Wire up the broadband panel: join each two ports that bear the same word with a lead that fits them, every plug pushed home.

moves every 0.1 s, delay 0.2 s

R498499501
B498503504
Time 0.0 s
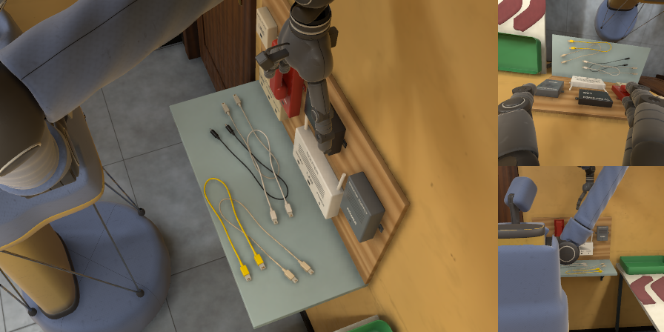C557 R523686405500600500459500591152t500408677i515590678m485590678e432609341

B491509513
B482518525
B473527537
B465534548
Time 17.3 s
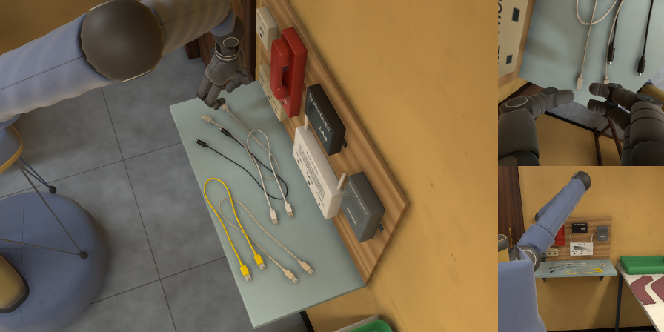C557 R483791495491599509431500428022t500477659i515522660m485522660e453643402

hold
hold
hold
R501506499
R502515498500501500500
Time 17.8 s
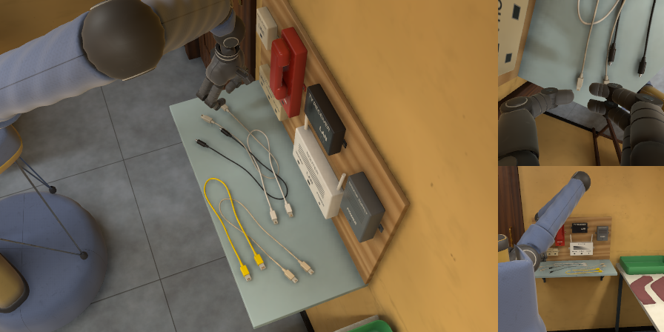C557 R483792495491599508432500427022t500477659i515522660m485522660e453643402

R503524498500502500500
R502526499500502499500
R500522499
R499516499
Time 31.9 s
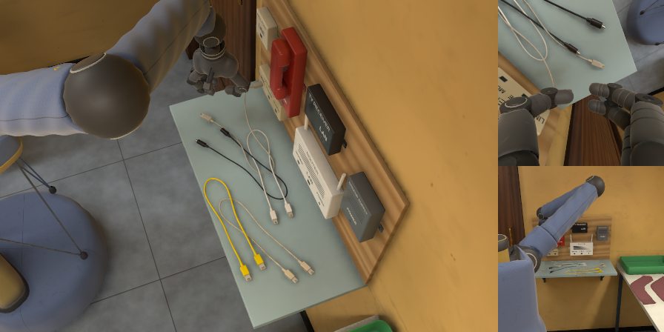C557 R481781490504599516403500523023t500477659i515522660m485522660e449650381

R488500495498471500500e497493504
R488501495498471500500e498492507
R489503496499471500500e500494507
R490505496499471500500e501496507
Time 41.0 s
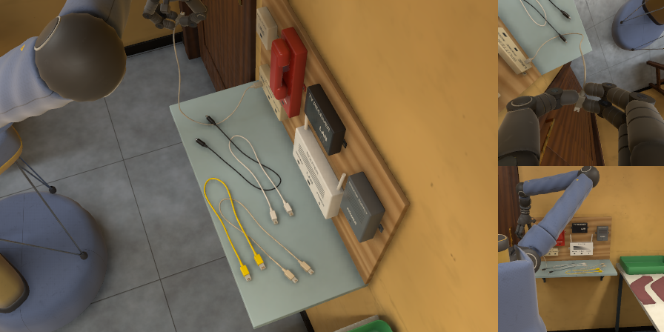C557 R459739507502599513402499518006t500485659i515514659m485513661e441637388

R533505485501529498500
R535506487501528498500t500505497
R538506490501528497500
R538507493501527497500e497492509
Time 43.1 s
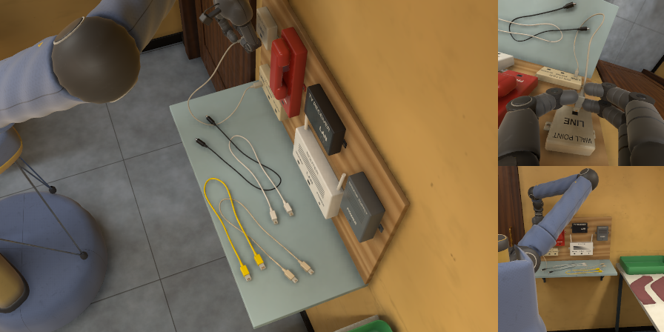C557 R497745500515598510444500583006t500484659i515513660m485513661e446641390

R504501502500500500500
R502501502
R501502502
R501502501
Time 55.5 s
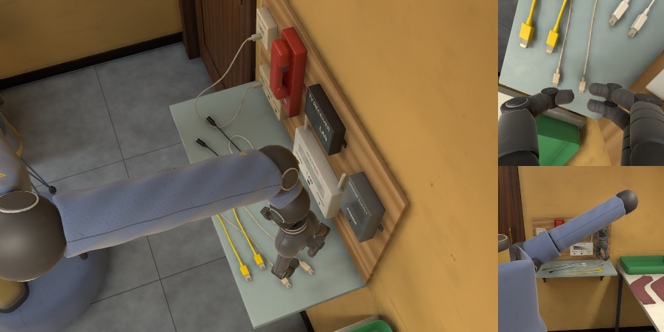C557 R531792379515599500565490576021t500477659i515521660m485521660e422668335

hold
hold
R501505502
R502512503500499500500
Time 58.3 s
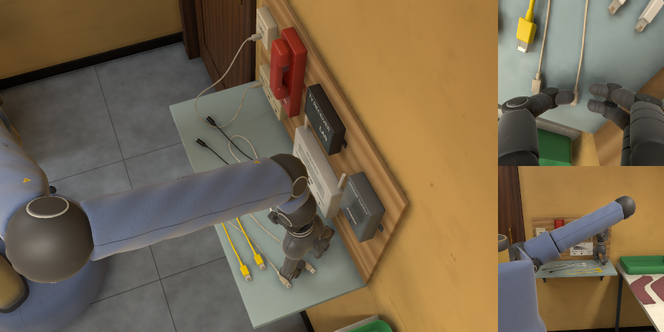C557 R534803382516599500563490577022t500477659i515521660m485521660e430675337

R499502499t500503498
R499503500t500505496
R501502502t500505496
R502500504t500504497
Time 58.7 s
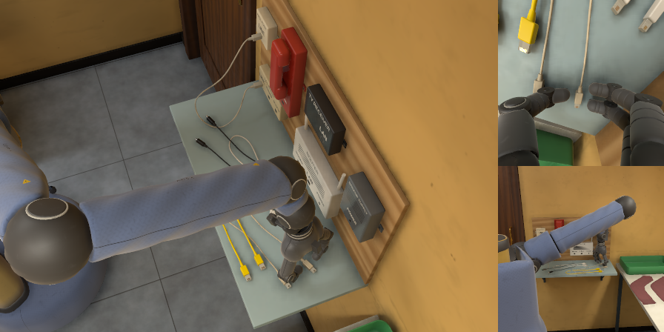C557 R534805381516599500564490577028t500470664i515521660m485521660e429675337

R502499504t500503497
R501498503
R500498501t500501499
R499499499
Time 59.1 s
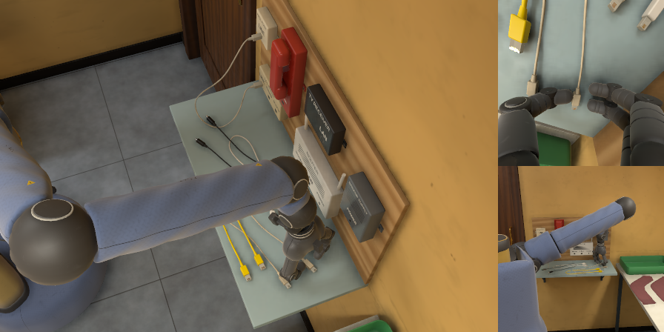C557 R535806382516599500563490577022t500476659i515521660m485521660e430676337

R497501498
R497501499
R497502499
hold
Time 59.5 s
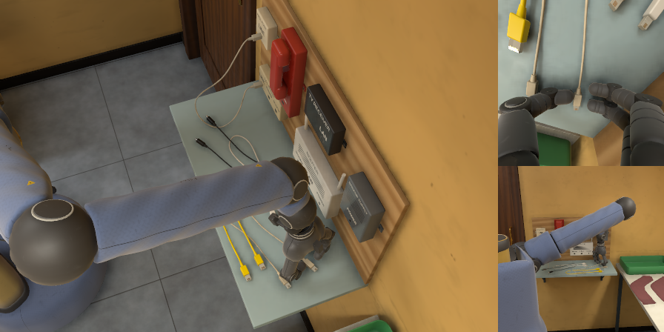C557 R535806382516599500563490577021t500477658i515521660m485521660e430676337

hold
Rt500499502
hold
Rt500498503
hold
Rt500502502i500496500m500495500
Rt500503501i500495500
R499500501t500503501i500495500m500495500
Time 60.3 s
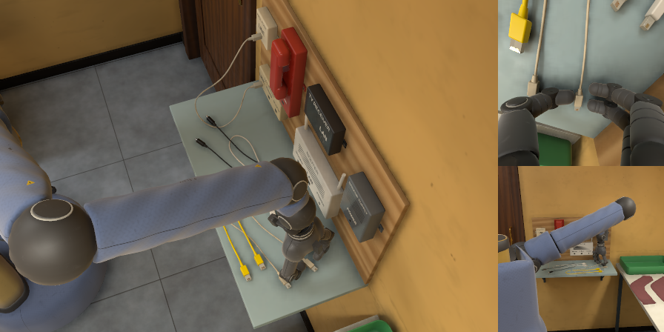C557 R535806382516599500563490577020t500478658i515521660m485521660e430676337

R499500501t500503501i500495500m500495500
Rt500503501i500495500m500495500
hold
Rt500499500i500499500m500499499
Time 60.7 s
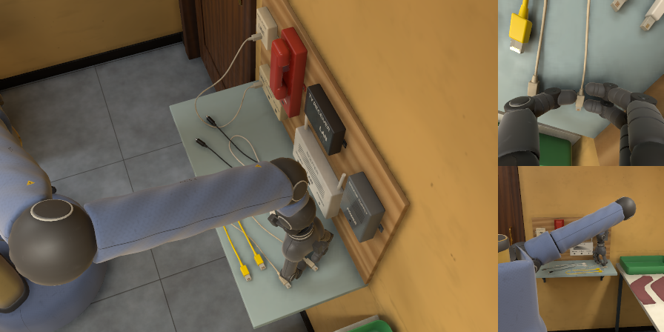C557 R535806382516599500563490577010t500482658i515515660m485515660e430676337

Rt500506496i500494497m500493496
Rt500512493i500489494m500488494
Rt500514493i500488494m500487494
Rt500513493i500490495m500489495
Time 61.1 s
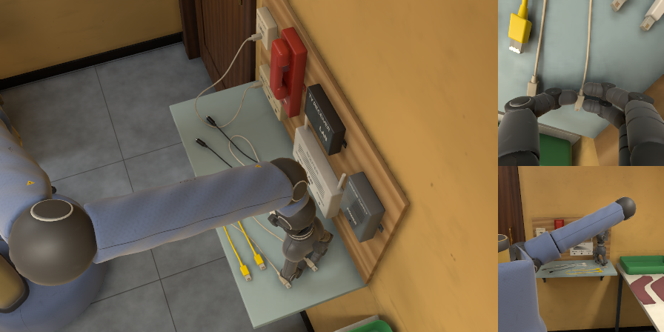C557 R535807382516599500563490577006t500483658i515512659m485513660e430677337

Rt500511494i500492496m500490495
Rt500510495i500493497m500491496
Rt500509496i500494498m500492497
Rt500508496i500495497m500493497
R499498500t500507497i500495498
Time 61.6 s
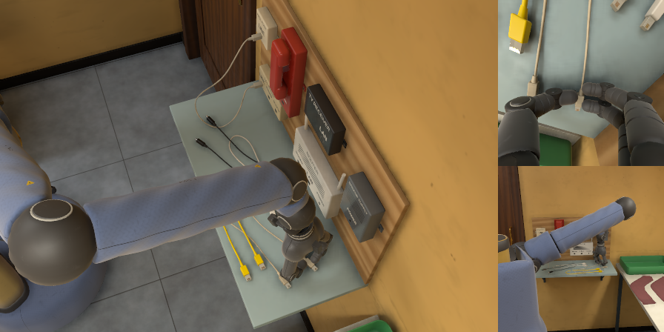C557 R535807382516599500563490577005t500484658i515511659m485512660e430676337

R499495500t500506497i500496498m500494497
R499491500t500505498i500497499m500495498
R498487500t500504499i500498499m500496499
R498483500
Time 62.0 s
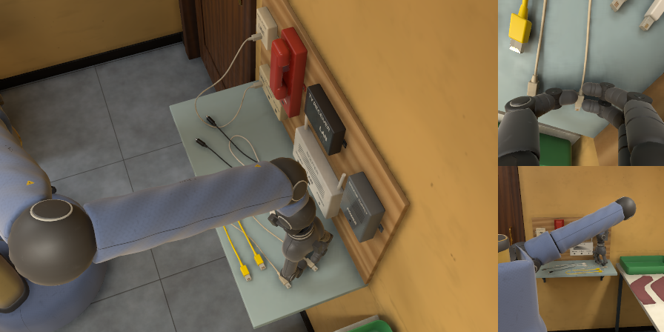C557 R535806382516599500563490577005t500483658i515511660m485512660e430676337

R499482500
R499485500
R498490500t500503498m500496498
Ri500498499
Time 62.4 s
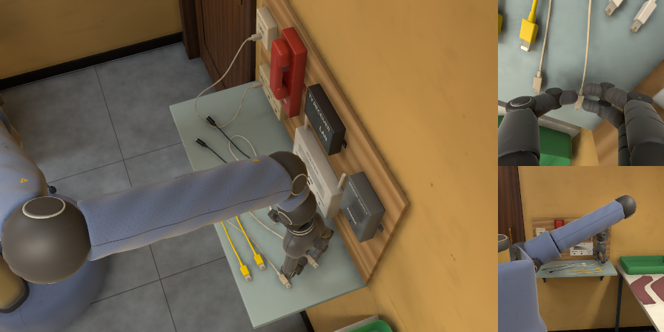C557 R535800382516599500563489577006t500483659i515512660m485513661e428674337

hold
hold
R490488503500498500500t500503499
R480478507500496500500
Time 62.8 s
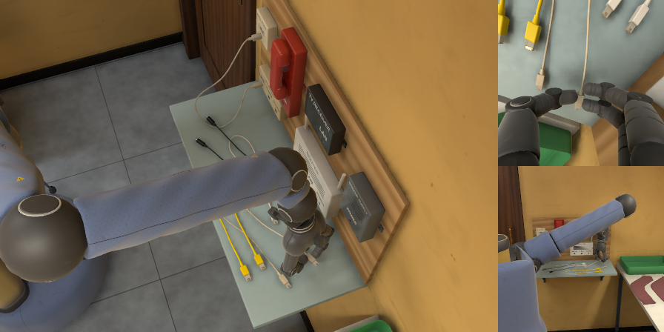C557 R535798382516599500563490577006t500483659i515512660m485513661e428673337

R469469517500492499500
R462467527499489499500
R460468534499486499500
R462472537499485499500
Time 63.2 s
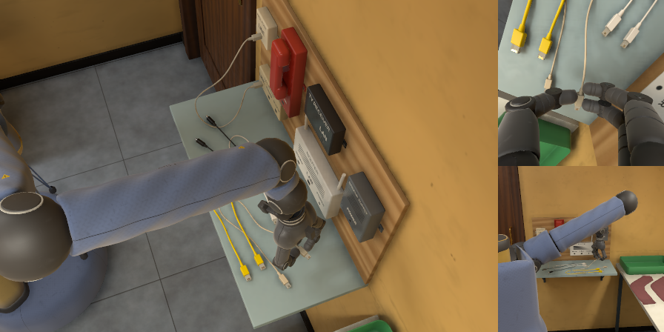C557 R528791385517599501559489580006t500483659i515512660m485512661e422668335

R465476541500483499500t500504498e487486501
R466479544500482499500
R469483547500482499500
R472487550500481499500
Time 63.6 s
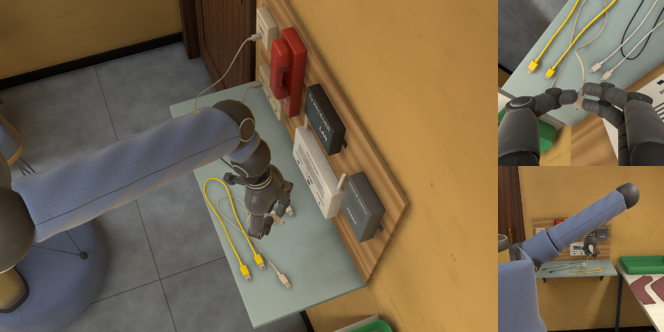C557 R512780401519598503540489591006t500483659i515512660m485513661e413659335

R477493553500481499500
R481498555500480499500
R486502557500480499500
R489505557501481499500
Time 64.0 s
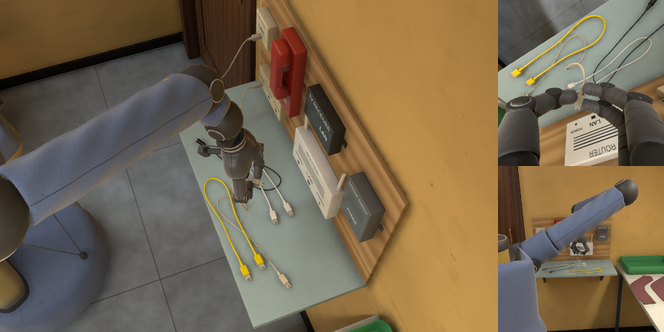C557 R501774421520598507514490598006t500483659i515512660m485513661e414657337

R493508557501481499500t500503498
R495510556501482498500
R498511553501484498500
R500511550501486499500e536519521
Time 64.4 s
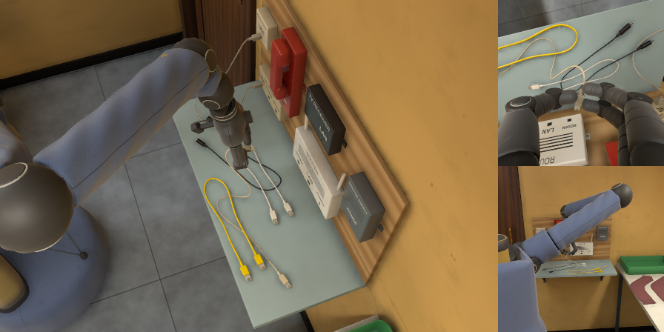C557 R496777445519597512486490599006t500483659i515512660m485513661e427662343

R502510544501488499500
R503508539501490499500t500504498i500497499e530522518
R504507535502491499500e530537512
R504507532502492499500t500503499i500498499e530543511
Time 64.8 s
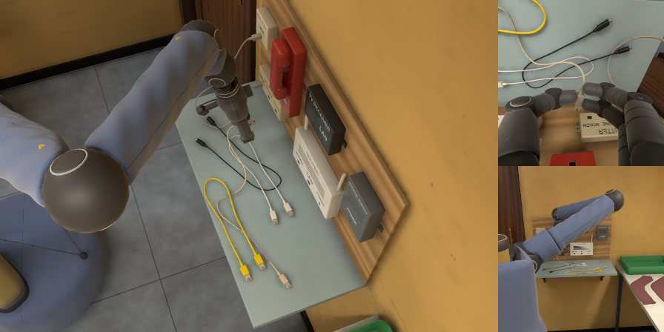C557 R496782466517597516465490593006t500483659i515512660m485512661e443668354

R505507529501494499500e524526515
R506505525501495499500e516506519
R505503519e510499515
R504500512501498499500e506502508
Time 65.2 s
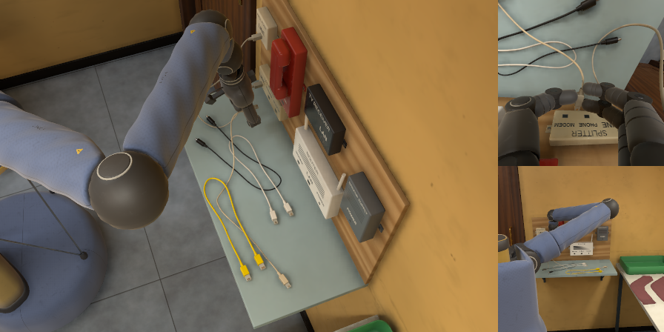C557 R499786479516597520455490589006t500483659i515511660m485512661e454680361

R503499507
R501499504
R500499502
R499499501
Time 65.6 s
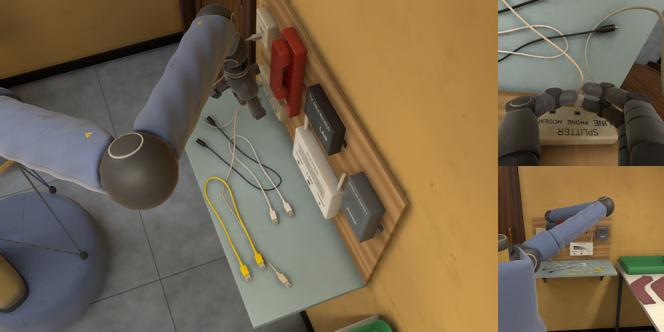C557 R501787485516597520452490587006t500483659i515511660m485512661e457678367

hold
hold
hold
R502498503500499501500
R506497505501498501500
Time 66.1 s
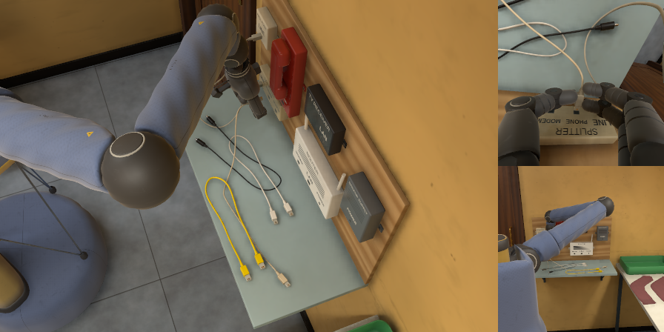C557 R501787486516596521452489587006t500483659i515511660m485512661e457678367

R508498505
R506500503
R504501502500500500500
R502501502
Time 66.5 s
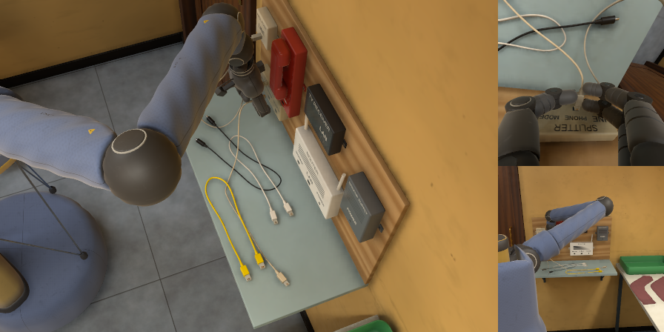C557 R504787488515596522450488586006t500483659i515511660m485512661e458677369

R501501502
R501501502
R501501501
R500501501
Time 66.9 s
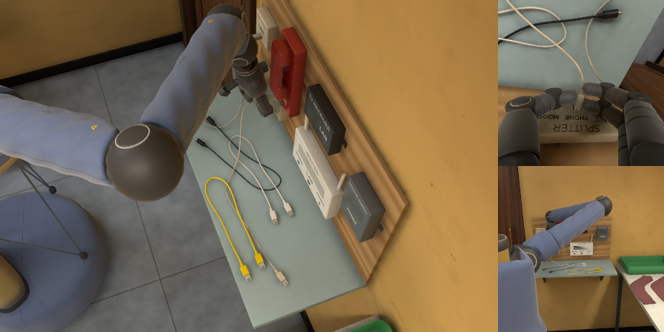C557 R505788488514597522450488586006t500483659i515511660m485512661e459677370

R501500501
R502499502
R503497502t500504498i500498499
R503495502
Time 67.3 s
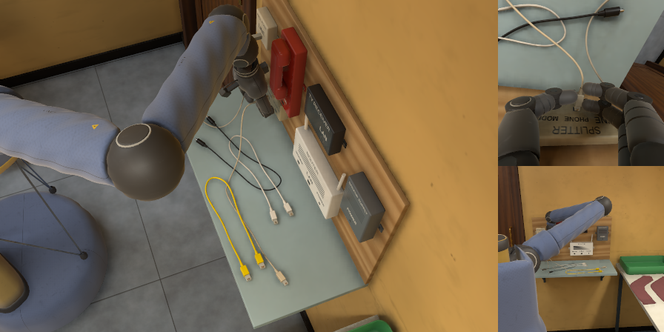C557 R506789489515597522450488586006t500483659i515511660m485512661e459677371

hold
hold
hold
hold
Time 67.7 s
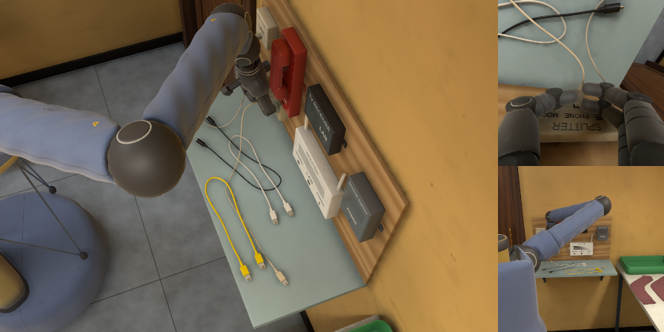C557 R507789489514597522450488586005t500484659i515510659m485512661e459676372

Rt500503499
Ri500499500
hold
Rt500502499m500498499
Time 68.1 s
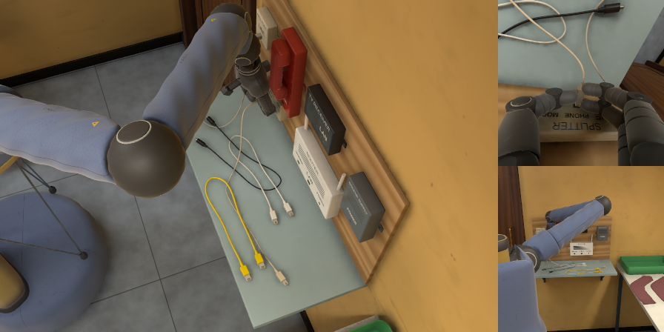C557 R507789489514597522450488586005t500484659i515510659m485512661e460676372

R500498500
R497498499
R493498498i500500501
R489497496t500501499
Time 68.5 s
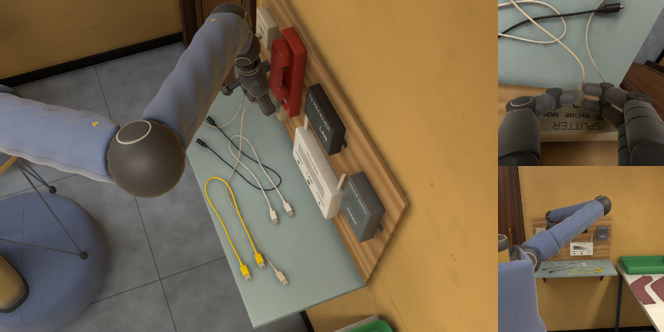C557 R507789489514597522450488586005t500484659i515510660m485512661e459676372

R487495496
R489494497
R492495498i500500499
hold
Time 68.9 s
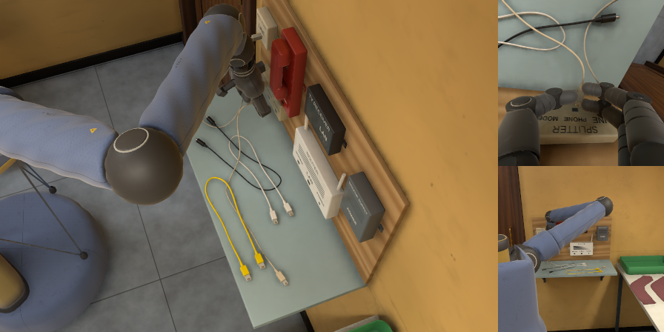C557 R503788488515596522450488586005t500484659i515511660m485512661e459678369

hold
hold
hold
Rt500502499
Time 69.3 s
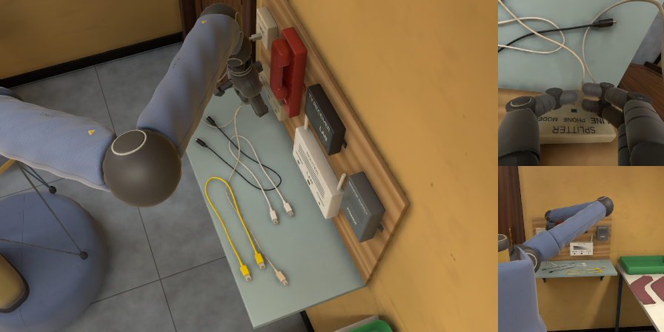C557 R502787488515596522450488586005t500484659i515510660m485512661e458678368

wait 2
R504496499497500503500
R509493500494500505500
R509494502495500504500
R506498503
R504500501
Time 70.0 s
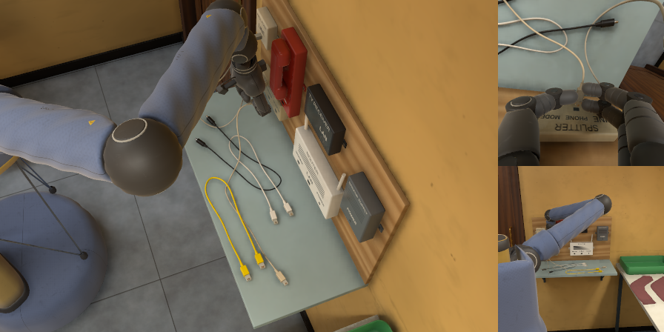C557 R504786487511598518451490586005t500484659i515511660m485512661e459673373

R502501501
R501501501
R501501502
R501501502
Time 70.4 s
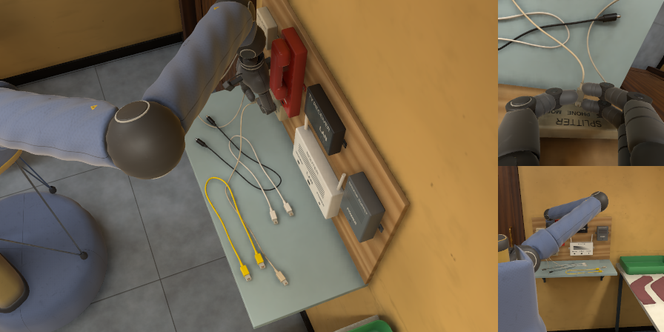C557 R506786488509598516451490587005t500484659i515511660m485512661e460671377

R500501501
R500500500
R500499500
R501498501
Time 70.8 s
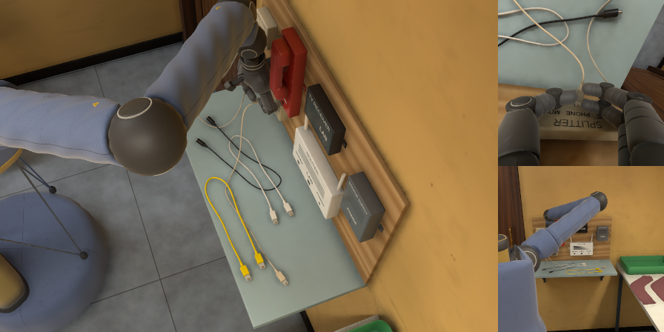C557 R507788489510598516451491587005t500484659i515511660m485512661e460671378

hold
hold
hold
hold
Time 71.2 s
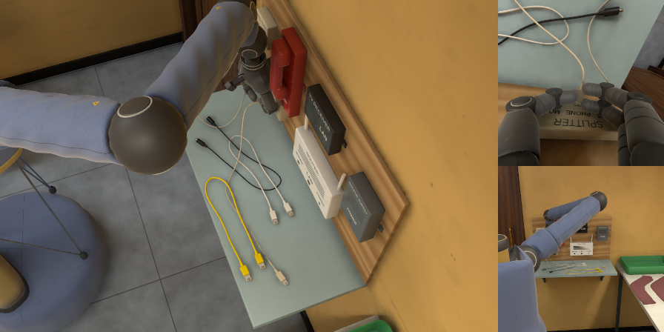C557 R508788489510598516451491587005t500484659i515511660m485512661e460670378

R500497500
R501495501
R501495501
R501495501
R501495501
R502495501i500499500
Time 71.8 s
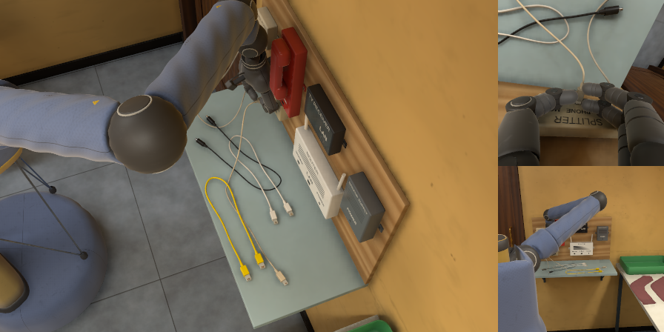C557 R508787489510598516451491587005t500484659i515511659m485512661e460670379

hold
Rm500497498
hold
hold
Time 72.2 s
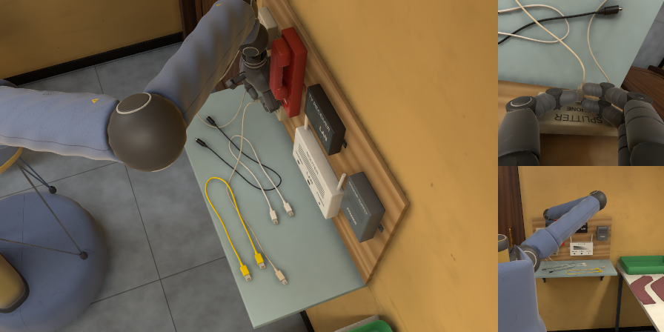C557 R509787489510598516451491587005t500484659i515511659m485512661e460669379

hold
R500497500t500501500m500499499
R499498500t500501500i500499500m500500501
Rt500498500i500502500m500502500
R499498500t500497500i500503500m500503500
R497500499502501501500t500495500i500505500m500505500
R495501498t500495500i500507500m500508500
R494502497503501501500t500498499m500508499
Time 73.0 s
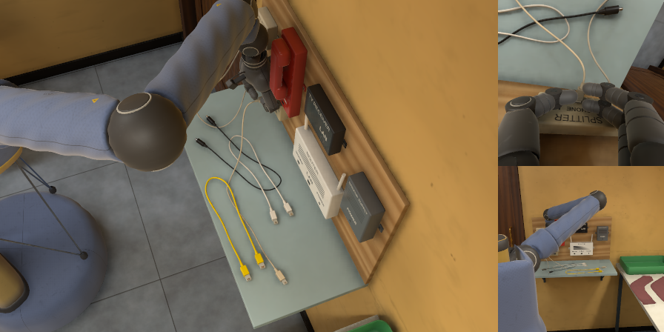C557 R509787489510598515451491587007t500483659i515512660m485513661e460669379

R494502497504501500500m500504499
R494502496504501500500m500501500
R494502497504501500500m500499500
R493501498
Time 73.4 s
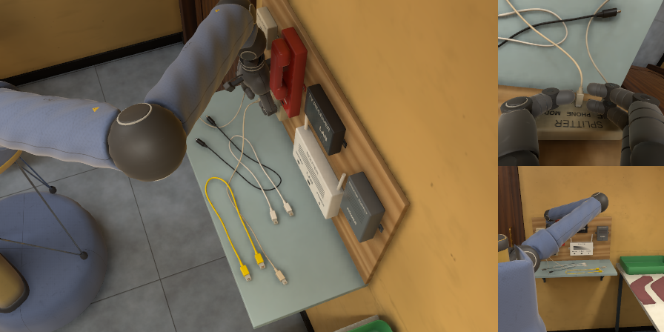C557 R507788488510598518453489587018t500479658i515519660m485521660e460673375

R493502498503501501500
R496500499
R498499499501500500500
R499498500
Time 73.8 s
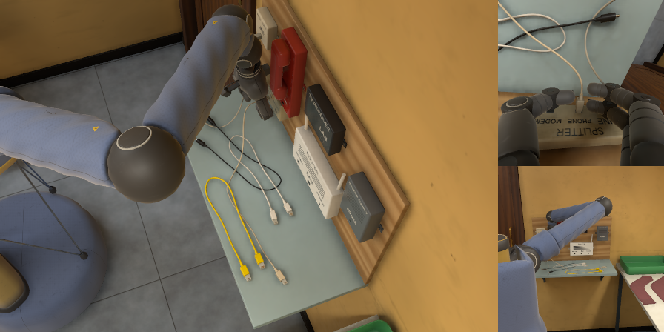C557 R505789487510597522454485587018t500479658i515519660m485520660e459679369

hold
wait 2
R499499500t500505501i500496501m500495500
R500500500
Ri500495500m500495500
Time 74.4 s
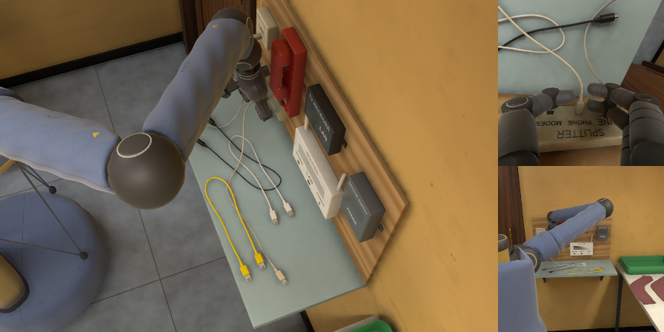C557 R505790487510597523454484587018t500479658i515519660m485520660e459680368

Rt500504500i500494500m500495500
Rt500504500i500495500m500500499
R499498500t500499500i500495500m500501500
Rt500500499i500498499m500499499
